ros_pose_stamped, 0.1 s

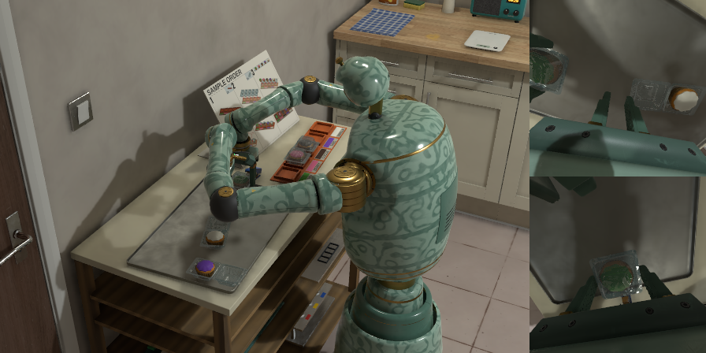R 530 39 60, 0 0 -100, 100 5 0, 74. L 514 175 78, 0 -1 -100, -25 97 -1, 26. Base. Camera -430 1733 1275, 39 -76 -53, -89 -45 -1
right_pose: {position: {x: 0.5298, y: 0.0392, z: 0.0595}, orientation: {x: -0.691, y: -0.723, z: -0.001, w: 0.002}}
right_gripper: {position: 0.0737}
left_pose: {position: {x: 0.5145, y: 0.1748, z: 0.0778}, orientation: {x: -0.129, y: 0.992, z: -0.004, w: 0.002}}
left_gripper: {position: 0.0260}
base: {forward: 0.0000, left: 0.0000, turn_left: 0.000}

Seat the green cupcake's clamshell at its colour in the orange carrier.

right_pose: {position: {x: 0.5216, y: 0.0259, z: 0.0969}, orientation: {x: -0.737, y: -0.676, z: -0.001, w: 0.002}}
right_gripper: {position: 0.0711}
left_pose: {position: {x: 0.5142, y: 0.1746, z: 0.0781}, orientation: {x: -0.130, y: 0.991, z: -0.004, w: 0.003}}
